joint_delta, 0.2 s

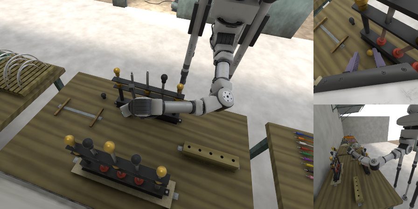R joints -14 72 74 79 73 84 64, 692 -363 940, -41 -53 -74, -79 61 1, 40. Torso joints 665. Base. Camera 1105 -113 1556, -61 -15 -78, -31 95 5

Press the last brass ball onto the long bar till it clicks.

R525485501443476543601500 B500500500
